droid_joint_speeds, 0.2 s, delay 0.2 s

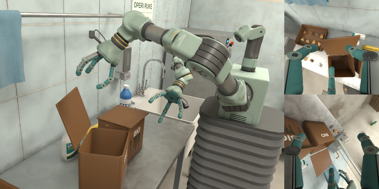R joints 95 2 -93 120 -144 47 -158, 325 259 291, 7 84 -53, -32 53 79, 142, tips 0 -82 147, 71 41 147, -71 41 147. L joints -17 123 31 90 -111 86 -52, 526 532 482, 54 30 -79, 65 -75 16, 82, tips 0 49 147, 42 -24 147, -42 -24 147. Torso joints 464. Camera 21 1199 722, 38 -86 -34, -90 -43 8

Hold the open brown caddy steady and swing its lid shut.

[-0.14, -0.40, -0.38, -0.51, -0.35, -0.31, -0.30, 0.00, 0.000, 0.000, 0.000, 0.000, 0.000, 0.000, 0.000, 0.000, 0.000, -0.58, 0.30, 0.15, -0.97, 0.49, 0.08, -0.50, 0.42, 0.000, 0.000, 0.000, 0.000, 0.000, 0.000, 0.000, 0.000, 0.000, -0.001]
